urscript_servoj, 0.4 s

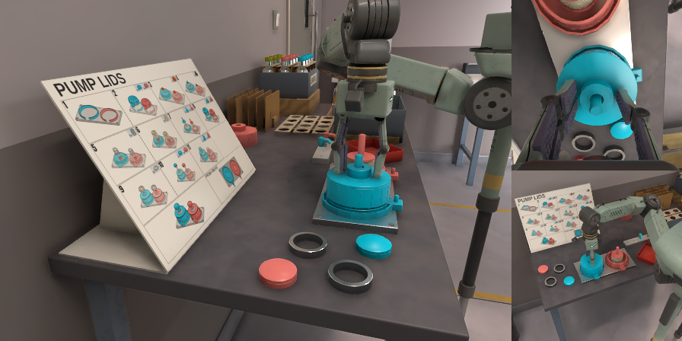R joints 36 101 -68 124 112 -101 -151, 549 173 90, 0 0 -100, -89 45 0, 53. Torso joints 571. Base. Camera 712 797 315, 4 -94 -35, -100 -3 -2
servoj([0.6258, 1.7662, -1.1897, 2.1597, 1.9482, -1.7680, -2.6310])
rq_move(141)
set_torso([0.571])
set_base([0.000, 0.000, 0.0000])

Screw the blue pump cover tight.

servoj([0.6255, 1.7655, -1.1902, 2.1594, 1.9474, -1.7681, -2.6313])
rq_move(173)
